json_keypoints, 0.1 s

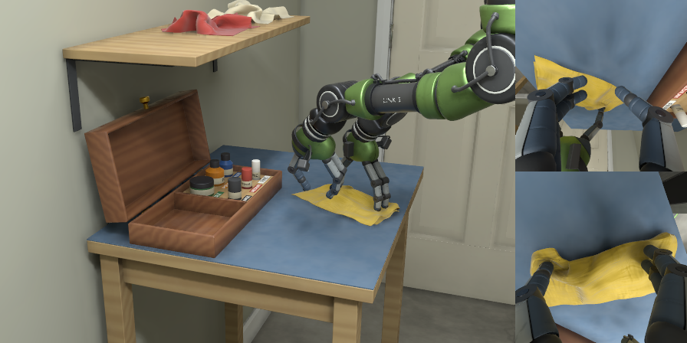R 305 -115 15, -3 2 -100, -82 58 3, 126, tips 0 -79 141, 12 67 146, -12 67 146. L 375 -4 68, -5 -34 -94, 99 -14 0, 40, tips 0 29 146, 12 -28 147, -12 -28 146. Base. Camera 92 1270 559, 30 -90 -33, -95 -31 0
{"right": {"points": [307.8, -117.0, 135.1, 364.2, -156.9, 12.8, 245.0, -72.6, 17.6], "thumb": [0.0, -78.5, 141.5], "index": [11.5, 67.0, 145.9], "middle": [-11.5, 66.5, 146.3]}, "left": {"points": [380.9, 36.5, 181.1, 405.0, -8.3, 68.4, 345.8, 0.0, 68.3], "thumb": [0.0, 29.0, 145.6], "index": [11.5, -28.1, 146.8], "middle": [-11.5, -27.7, 146.4]}, "base": [0.0, 0.0, 0.000]}

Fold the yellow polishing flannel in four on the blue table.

{"right": {"points": [308.2, -116.7, 134.6, 363.4, -155.8, 12.4, 246.8, -73.4, 16.9], "thumb": [0.0, -72.0, 144.1], "index": [11.5, 63.6, 146.9], "middle": [-11.5, 63.9, 146.9]}, "left": {"points": [381.2, 36.4, 181.0, 405.2, -8.5, 68.3, 345.9, -0.1, 68.2], "thumb": [0.0, 29.1, 145.6], "index": [11.5, -28.2, 146.8], "middle": [-11.5, -27.9, 146.3]}, "base": [0.1, -0.1, 0.000]}
